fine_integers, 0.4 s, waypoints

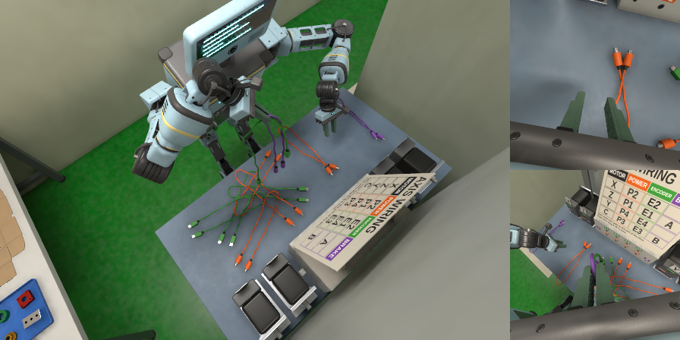R 434 -80 547, 40 47 -79, 77 -64 0, 6. L 447 272 121, 41 -11 -91, -11 -99 7, 31. Base. Camera 807 -381 1198, -37 23 -90, 64 76 -7
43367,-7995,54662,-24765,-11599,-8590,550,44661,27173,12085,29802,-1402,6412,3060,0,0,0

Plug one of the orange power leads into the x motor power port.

43360,-8007,54640,-24793,-11556,-8582,20,46212,25787,13652,30052,-1952,7378,3060,4,-1,0
